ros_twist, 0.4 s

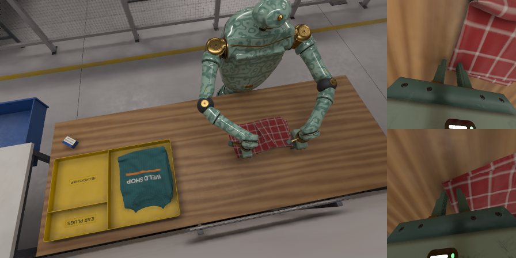R 584 -167 33, 1 1 -100, -100 8 -1, 24. L 587 153 14, 0 -1 -100, -100 5 0, 25. Base. Camera 882 -489 1137, -42 5 -91, 18 98 -3

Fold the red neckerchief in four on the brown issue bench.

right_twist: {linear: {x: -0.008, y: 0.002, z: -0.031}, angular: {x: 0.00, y: 0.00, z: 0.00}}
right_gripper: {position: 0.024}
left_twist: {linear: {x: -0.001, y: -0.001, z: 0.000}, angular: {x: 0.00, y: 0.00, z: 0.00}}
left_gripper: {position: 0.024}
cmd_vel: {linear: {x: 0.000, y: 0.000}, angular: {z: 0.000}}
